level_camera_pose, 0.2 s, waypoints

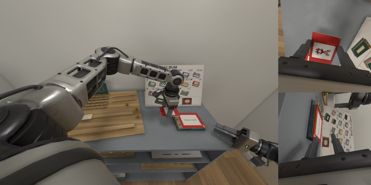R 405 438 269, -70 15 70, -22 -98 0, 36. L 157 405 366, -1 100 0, -6 0 100, 73. Base. Camera 509, 0 60 80, 100 0 0
R601610317430515570478402500036 L539601341499600500494500600073 B500500500

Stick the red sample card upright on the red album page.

R601609317430515570478402500036 L554601340499600500496500600069
